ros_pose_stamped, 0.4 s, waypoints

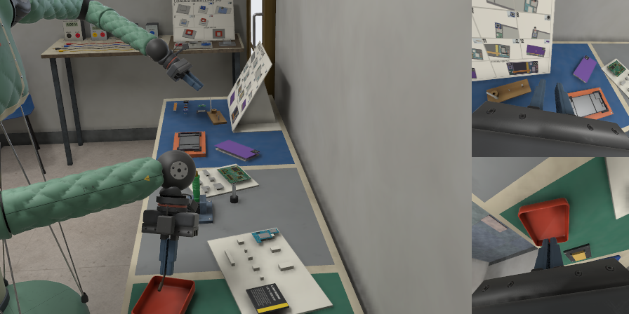R 717 -603 80, -8 -47 -88, 99 -15 0, 3. L 688 412 173, 75 -22 -62, -27 -96 2, 20. Base. Camera 903 -1485 743, -4 91 -42, 100 3 -2
right_pose: {position: {x: 0.7171, y: -0.6028, z: 0.0802}, orientation: {x: 0.735, y: 0.632, z: -0.189, w: 0.159}}
right_gripper: {position: 0.0027}
left_pose: {position: {x: 0.6883, y: 0.4115, z: 0.1734}, orientation: {x: 0.892, y: -0.121, z: 0.430, w: 0.067}}
left_gripper: {position: 0.0199}
base: {forward: 0.0000, left: 0.0000, turn_left: 0.000}

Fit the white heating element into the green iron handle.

right_pose: {position: {x: 0.7173, y: -0.6026, z: 0.0802}, orientation: {x: 0.735, y: 0.632, z: -0.188, w: 0.158}}
right_gripper: {position: 0.0003}
left_pose: {position: {x: 0.6852, y: 0.5321, z: 0.1600}, orientation: {x: 0.904, y: -0.060, z: 0.423, w: 0.034}}
base: {forward: 0.0000, left: -0.0001, turn_left: -0.001}
